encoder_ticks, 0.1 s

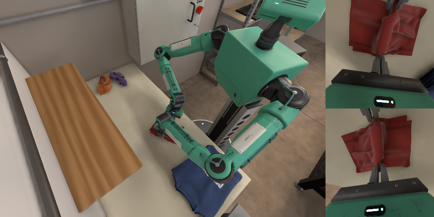R joints 56 33 -96 117 46 -74 48, 418 -62 839, 13 13 -98, 66 -75 -1, 7. L joints 68 20 -99 91 70 -73 -63, 521 20 839, -3 -4 -100, -66 75 -1, 4. Torso joints 743. Base. Camera 726 430 1776, -24 -53 -81, -94 35 5
2688,2426,956,3375,2568,1203,2593,7,2816,2276,921,3089,2845,1217,1328,4,743,0,0,2048

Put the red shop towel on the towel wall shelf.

2706,2432,967,3395,2593,1185,2585,7,2830,2284,935,3108,2862,1200,1341,6,743,0,0,2048
